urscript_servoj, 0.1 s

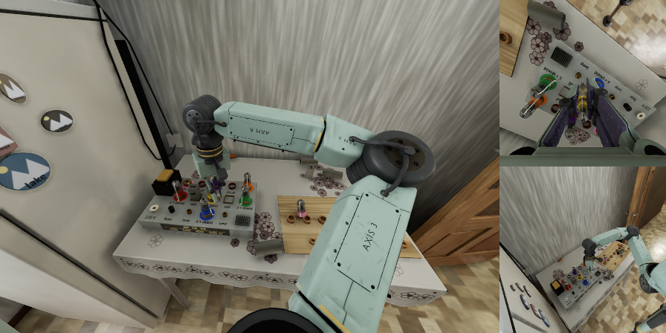R joints 26 112 -72 116 -62 95 -133, 535 243 186, 0 -1 -100, -74 67 0, 13. Torso joints 572. Base. Head 20 38. Camera 237 30 564, 74 27 -62, 34 -94 0
servoj([0.4505, 1.9535, -1.2639, 2.0324, -1.0878, 1.6636, -2.3177])
rq_move(228)
set_torso([0.572])
set_base([0.000, 0.000, 0.0000])
set_head([0.3502, 0.6628])

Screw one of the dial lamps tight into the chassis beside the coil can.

servoj([0.2873, 1.9658, -1.3087, 1.9390, -1.1055, 1.6540, -2.3529])
rq_move(238)
set_base([0.000, 0.000, 0.0002])
